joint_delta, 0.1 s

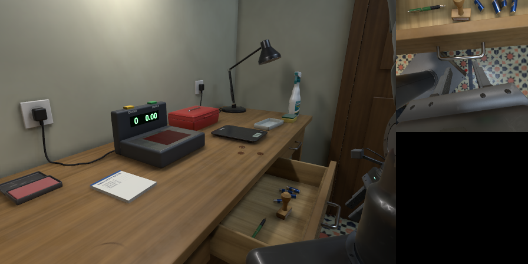R joints 31 43 -21 140 84 43 -7, 325 -178 85, 29 39 -88, 82 -57 2, 50. Camera -142 342 480, 94 -18 -29, -18 -98 0

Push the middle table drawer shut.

R516560527481556505446500
